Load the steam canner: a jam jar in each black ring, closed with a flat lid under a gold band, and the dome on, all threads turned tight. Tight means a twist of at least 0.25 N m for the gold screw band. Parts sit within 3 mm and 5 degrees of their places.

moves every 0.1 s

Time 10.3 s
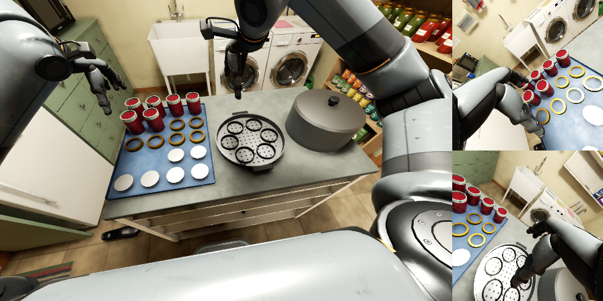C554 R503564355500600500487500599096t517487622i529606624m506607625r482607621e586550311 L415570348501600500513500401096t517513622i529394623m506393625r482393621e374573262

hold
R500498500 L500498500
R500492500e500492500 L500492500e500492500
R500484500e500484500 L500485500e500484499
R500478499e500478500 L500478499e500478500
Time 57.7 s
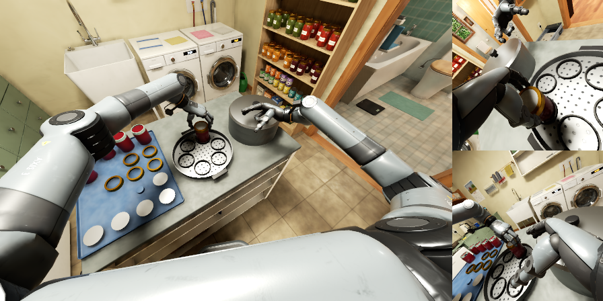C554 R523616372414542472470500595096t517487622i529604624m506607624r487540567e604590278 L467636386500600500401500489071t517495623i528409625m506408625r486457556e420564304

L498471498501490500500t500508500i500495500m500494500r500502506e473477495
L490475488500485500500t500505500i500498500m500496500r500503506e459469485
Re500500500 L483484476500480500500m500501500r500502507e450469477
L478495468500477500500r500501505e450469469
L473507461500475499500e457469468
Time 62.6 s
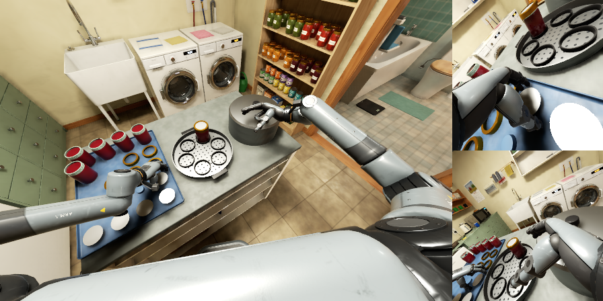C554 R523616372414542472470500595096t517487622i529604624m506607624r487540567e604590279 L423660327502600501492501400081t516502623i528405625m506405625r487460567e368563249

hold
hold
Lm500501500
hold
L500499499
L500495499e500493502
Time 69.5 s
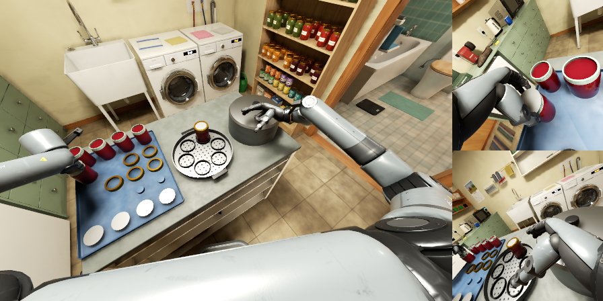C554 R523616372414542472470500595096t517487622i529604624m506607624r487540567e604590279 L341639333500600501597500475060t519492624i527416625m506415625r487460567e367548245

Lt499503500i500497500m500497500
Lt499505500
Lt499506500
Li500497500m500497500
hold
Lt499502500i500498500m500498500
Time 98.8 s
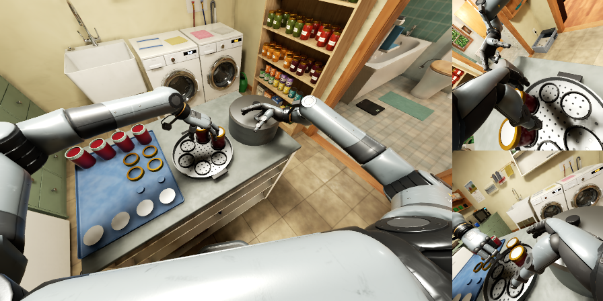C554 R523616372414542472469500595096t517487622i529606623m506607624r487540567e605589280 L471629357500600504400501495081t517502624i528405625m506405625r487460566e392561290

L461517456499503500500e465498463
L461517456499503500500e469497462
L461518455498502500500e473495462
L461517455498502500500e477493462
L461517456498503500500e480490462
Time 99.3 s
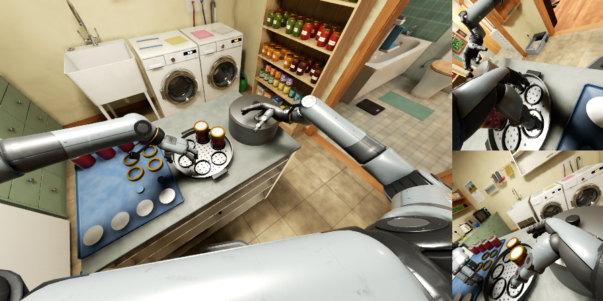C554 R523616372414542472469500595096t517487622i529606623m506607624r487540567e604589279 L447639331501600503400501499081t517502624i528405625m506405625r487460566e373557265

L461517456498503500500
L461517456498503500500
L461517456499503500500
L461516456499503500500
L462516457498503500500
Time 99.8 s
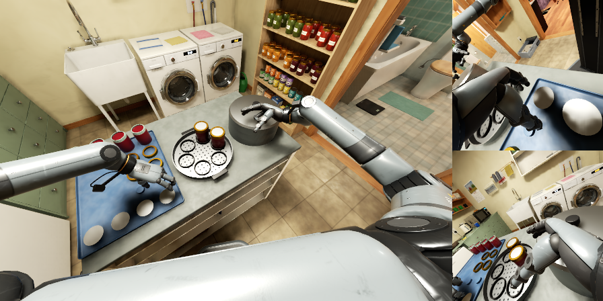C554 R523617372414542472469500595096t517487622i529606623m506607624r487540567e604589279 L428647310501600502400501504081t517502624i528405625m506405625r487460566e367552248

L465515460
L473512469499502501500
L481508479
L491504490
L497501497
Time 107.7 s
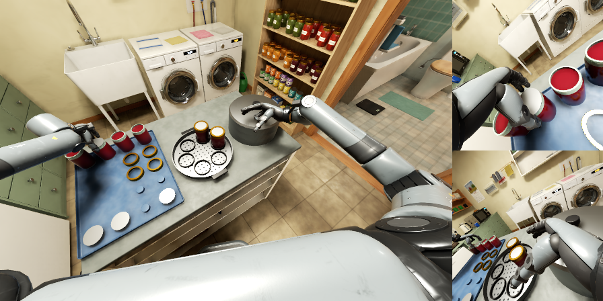C554 R522616372414542472469500595096t517487622i529606623m506607624r487540567e604589279 L349638363500600501551501414074t517499624i528409625m506409625r487460566e369557257

hold
Li500499500m500499500
Lm500499499
hold
L501498500500499500500t500503500i500496500m500496500
L506484499500495500500t500504500i500495500m500495500
L515472497500489500500
L536478492499482500500
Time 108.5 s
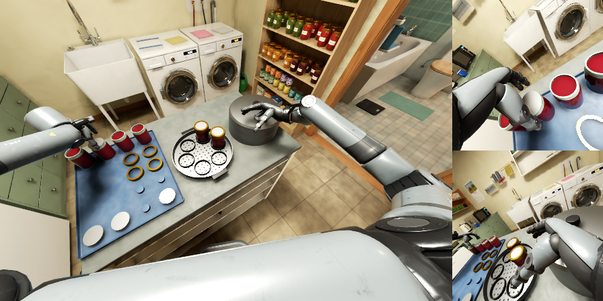C554 R523616372414542472469500595096t517487622i529606623m506607624r487540567e605589279 L354631362500600502561501421084t516503624i528403625m506403624r487460566e369554255

L556492487499477500500
L564503486500474500500
L560512487499472500500
L537534492499472500500e511525527
L515552497499475500500e515531530
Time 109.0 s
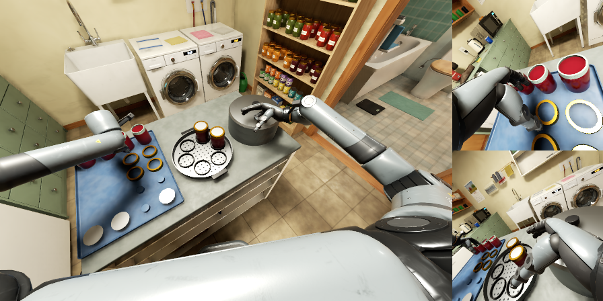C554 R522617372414542472469500595096t517487622i529606623m506607624r487540567e604589280 L379640356500600501591501459084t517503624i528403625m506403624r487460566e371560262

L503551499499480500500
L500536500499486500500
L500518499500493500500
L501506498500498500500
hold
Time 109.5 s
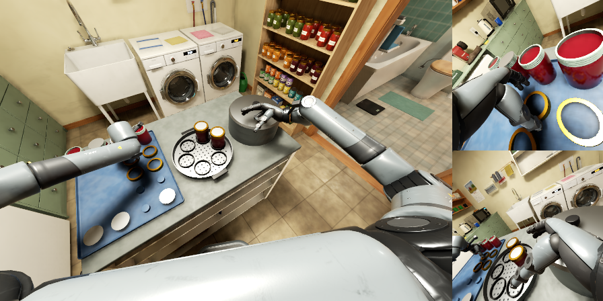C554 R522617372414542472469500595096t517487622i529606623m506607624r487540567e604589279 L380653355500600500597500476084t517503624i528403625m506403624r487460566e376570269

hold
hold
hold
hold
hold
L501508500501500500500
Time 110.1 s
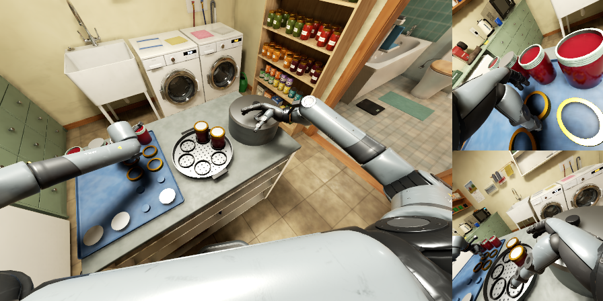C554 R522617372414542472469500595096t517487622i529606623m506607624r487540567e604589279 L380653355500600500597500476084t517503624i528403625m506403624r487460566e376570269

L501517501
L500519500
L500514500
L500508499
L501502500501500499500
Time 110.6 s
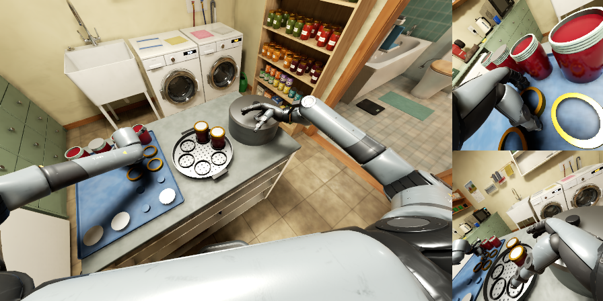C554 R522617372414542472469500595096t517487622i529606623m506607624r487540567e604589279 L380661355500600501597500476084t517503624i528403625m506403624r487460566e378574270

hold
L500499500500500500500
hold
Lt500498500i500502500m500503500
L500500500t500492500i499508500m500509500
Lt500489500i499511500m500512500
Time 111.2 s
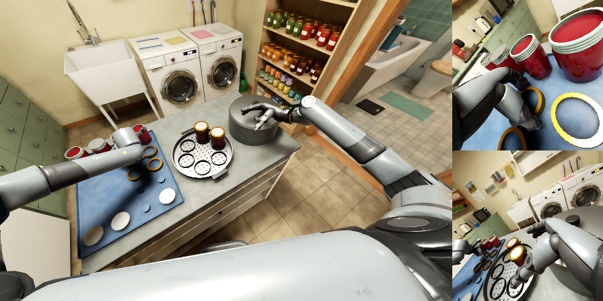C554 R522617372414542472469500595096t517487622i529606623m506607624r487540567e604589279 L380661356501600501597500476078t517500624i528406625m506407624r487460566e378574270

Lt500489500i499511500m500510500
Lt500494500i500502500m500503500
Lt501481500i500505500m500508499r500500498
Lt502469497i499511500m500513498r500500497
Lt502469497i499513500m500515498r500500497
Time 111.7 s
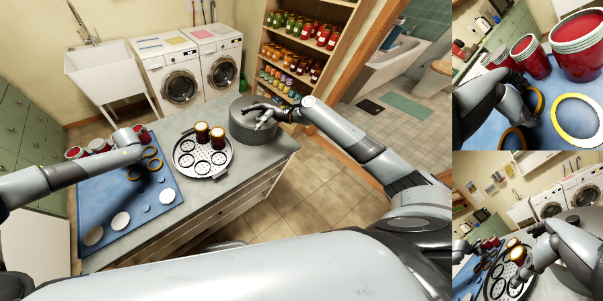C554 R522617372414542472469500595096t517487622i529606623m506607624r487540567e604589279 L380661356501600501597500476066t517494624i527412625m506412625r487460565e378574270

L500497500500499500500t502468495i499516499m500518497r500500497
L500482500500493500500r500500497
L499464500500487500500r500500497e498485505
L497448501500480500500r500500497e498479506
L491441502500475500500e501480511
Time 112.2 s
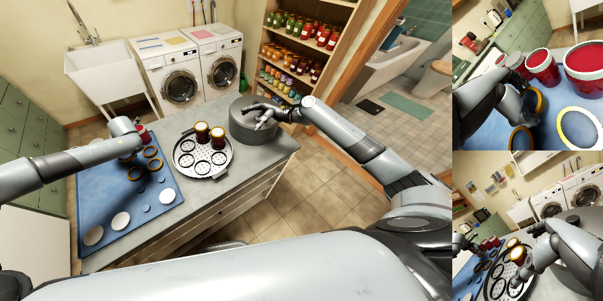C554 R523617372414542472469500595096t517487622i529606623m506607624r487540567e604589279 L379647356501600502600500494065t516493624i527413625m506412625r487460560e377569271

L475449506499471500500r500499498
L458463510498470500500
L451480512499472500500t503470496i499514499m500517497r500499498
L449491512499474500500e524500532
L456497510499479501500e529499534
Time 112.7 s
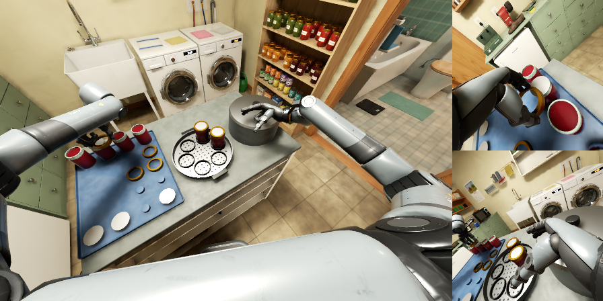C554 R523617372414542472470500595096t517487622i529606623m506607624r487540567e605589279 L359630361501600500590499544065t516493624i527413625m506412624r487459557e385565282

L465497509500484501500t503471497m500516498r500498499e533501533
L479498505500490501500t503472497i499513500
L491498502
hold
L499500499501500501500
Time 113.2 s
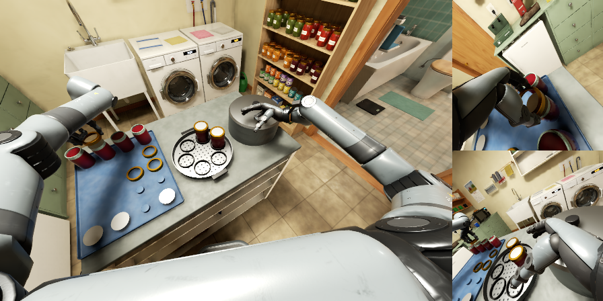C554 R522617372414542472470500595096t517487622i529606623m506607624r487540567e604589279 L349629364501600499581500559065t517494624i527413625m506412625r486457556e396566292

Lt502470496i499514499m500516497
hold
L500500500
hold
hold
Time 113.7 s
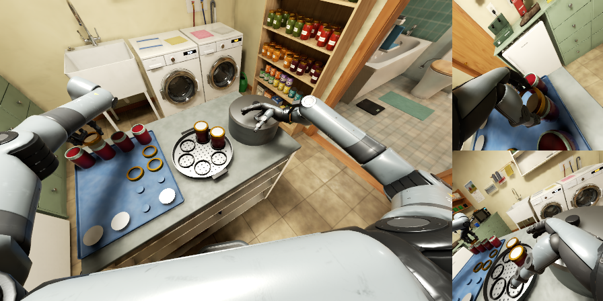C554 R522617372414542472469500595096t517487622i529606623m506607624r487540567e604589279 L349629364500600500581500559065t517494624i527413625m506412624r486457556e395566292

hold
hold
L499510500
L498520500t502471497
L499520500
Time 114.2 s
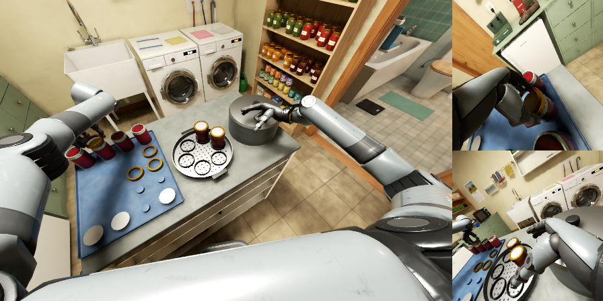C554 R522617372414542472469500595096t517487622i529606623m506607624r487540567e604589279 L348635364500600500581500559065t517494624i527413625m506412624r486457556e397568293

L499513501
L499509500
L500506500t503470496
L500503500t503468496
hold
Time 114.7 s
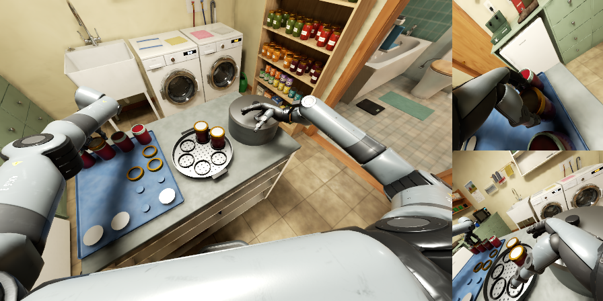C554 R522616372414542472469500595096t517487622i529606623m506607624r487540567e604589280 L348638364500600501581499559065t516494624i527414625m506413624r486457556e402571296

hold
L500504500500509500500
L500503500500519501500e457499469
L499503500500528500500t503470496
L499503500500534500500
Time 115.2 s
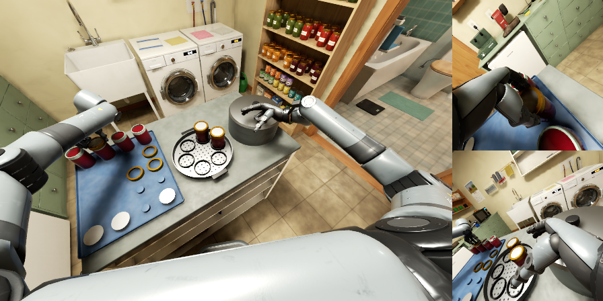C554 R522617372414542472469500595096t517487622i529606623m506607624r487540567e604589280 L348638365500600501595500531065t516494624i527414625m506413624r486457556e389571286

L500503500499540500500
L501503500499544500500e469485461
L501503500500545500500
L501503499500545500500t503471497i499512500m500515498
L500503499499546500500
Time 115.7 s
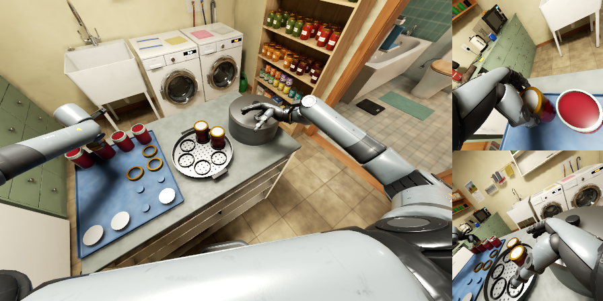C554 R522616372414542472469500595096t517487622i529606623m506607624r487540567e604589280 L348638364500600500588500453065t517494624i527413625m506412624r486457556e373563266

L500503499499546500500e489485474
L500504499500545500500
L500504499500543500500
L500504499500538500500
L500504499500531500500
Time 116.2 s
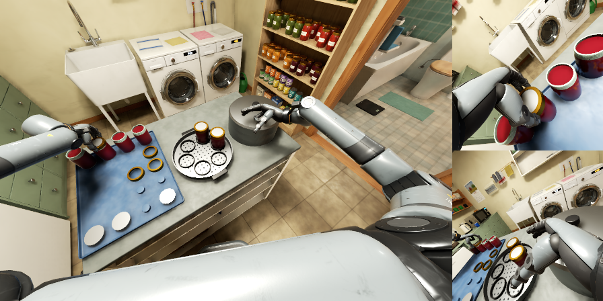C554 R522617372414542472469500595096t517487622i529606623m506607624r487540567e604590280 L348639364499600501530501405065t517494624i527413625m506412624r486457556e369558258

L499503499500528500500
L499504500499528500500
L499504500499528500500t501470496i499514499
L500503500499528500500e505523507
L500504500500527500500
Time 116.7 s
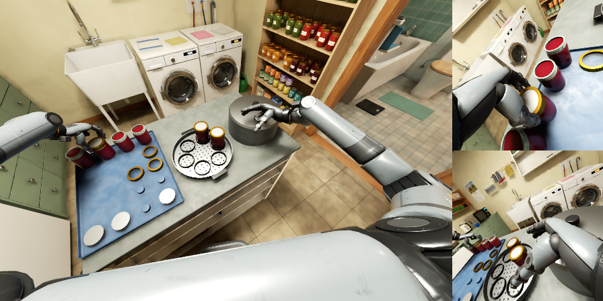C554 R522617372414542472469500595096t517487622i529606623m506607624r487540567e604589280 L348639364499600501480500402065t517494624i527414625m506413624r486457556e371561261

L500504499500525499500i499512500
L501504499499519499500t501471497
L501504500499510500500
hold
hold
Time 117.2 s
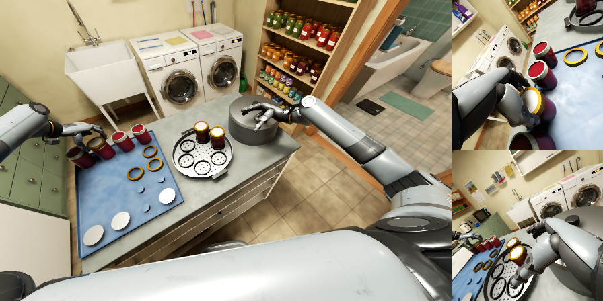C554 R522617372414542472469500595096t517487622i529606623m506607624r487540567e604589280 L348639364499600501459501409065t516494624i527413625m506413624r486457556e374567267

hold
L500487500500494500500
L501468500500487500500
L503448501500481500500t503470496i499513499
L509438499500477500500
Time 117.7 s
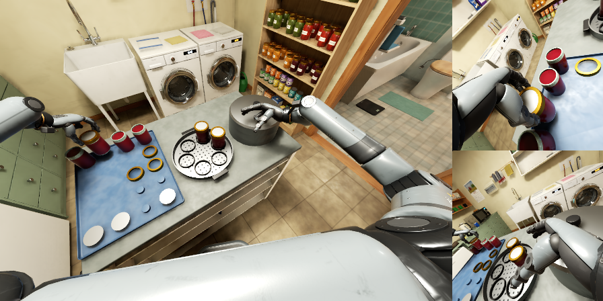C554 R523617372414542472469500595096t517487622i529606623m506607624r487540567e605589279 L349624363499600500480500402065t516494624i527413625m506412625r486457556e371558258

L522445497501474500500
L534459497501473500500
L544474497500474499500t503472497i499512499
L552486497500474499500
L559495496500474499500
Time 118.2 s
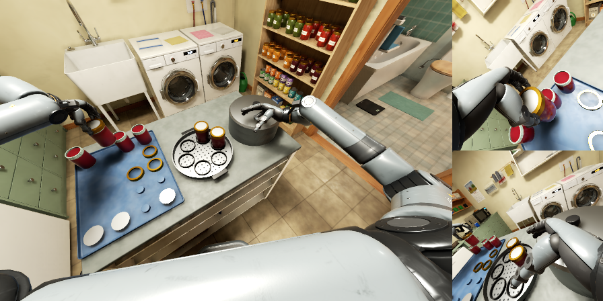C554 R523617372414542472469500595096t517487622i529606623m506607624r487540567e605589279 L371609361499600499528500404065t517494624i527413624m506412625r486457556e368546248

L563496496501474500500t503474498i499512500m500514498
R494501497 L564496496501474500500e504510522
R479503492 L563498496501474500500t502473497e508513532
R465505488 L563498496500474500500t502470496i499513499m500516497e510517539
R458506486 L563499495499474499500t502468496i499515500m500517497e517519547
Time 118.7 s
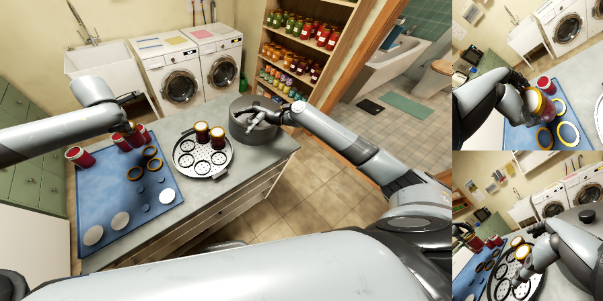C554 R512619369414542472469500595096t517487622i529606623m506607624r487540567e604590280 L404608358500600501570501429065t517494624i527413625m506412625r486457556e370552260

R456505485 L563498495500474499500e524518552
R456506484 L564499495499474500500e532518555
R457506484 L565498495499474500500t502468495i499515499e539506556
R456506485 L566497495499474500500i499515499e544489553
R456506484 L564498495499474500500t502467495i499515499e549477550
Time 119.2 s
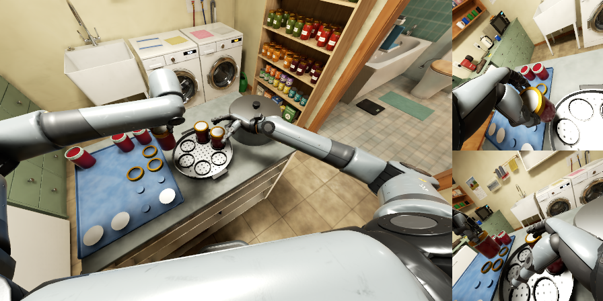C554 R487622361414542472469500595096t517487622i529606623m506607624r487540567e599590286 L439608354500600501595500470065t517494624i527413625m506412625r486457556e388556287

R456505484e493504506 L561498495499475500500i499515499e554472543
R459505485e479522504 L554497495499478500500e552474533
R465504488e476530497 L541496496500483500500e541480522
R477504491e481524495 L525498497500489500500e526487512
R489501496e491511497 L510498498t503468496i499514499e512494505
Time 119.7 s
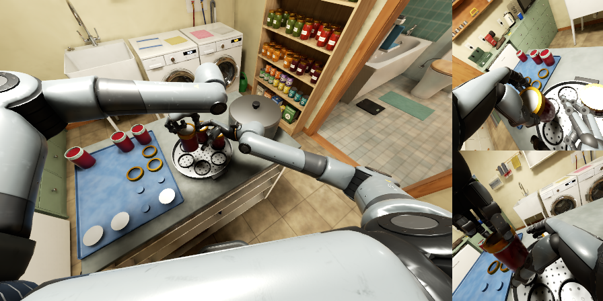C554 R469624355414542472469500595096t517487622i529606623m506607624r487540567e588600289 L460608352499600500600501501065t516494624i527413625m506412625r486457556e411545302

Re497504498 L502498499e502498501
L500498500500500499500e500499500
hold
hold
hold
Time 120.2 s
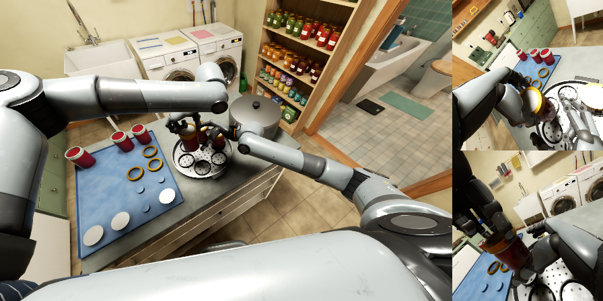C554 R469624355414542472469500595096t517487622i529606623m506607624r487540567e588601288 L460608352500600500600500501065t516494624i527413625m506412625r486457556e412544302

hold
R488500494t500505502i500498501m500498500
R476500489499500500500t500511502i499493501m500492500
R475500489t500513501i499489501m500488500
R482500492500500501500t500512500i499488500m500488500
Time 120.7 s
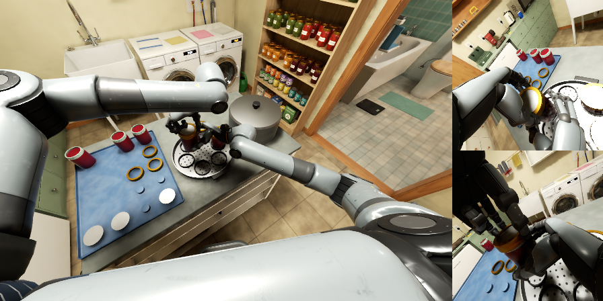C554 R461624352414542472469501595081t517499624i528596625m506597624r487540567e582606287 L460608352500600500600500501065t516494624i527413625m506412625r486457556e412544302

R491500496t500510500i499488500m500488500
Rt500512500i499488500m500488500
Rt500507500i499489500m500488500
R500500499t500501500i500495500m500500501
Rt500512499m500496499r500500499
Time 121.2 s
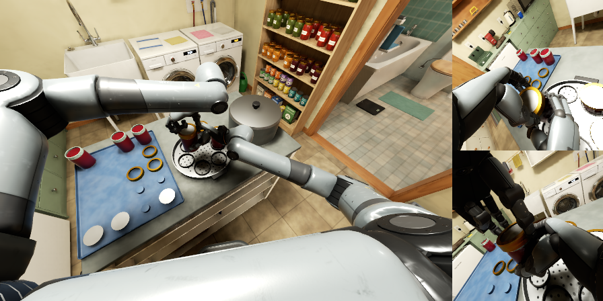C554 R459625351413541472469500595063t517506624i527584625m506587625r487540567e580608286 L460608352500600500600500501065t516494624i527413625m506412625r486457556e412544302

Rt501526497i499492499m500491498r500500497
Rt502535494i499486499m500485497
Ri499485499r500500497
Rt503534494i499483499m500482497r500500497
Rr500500497
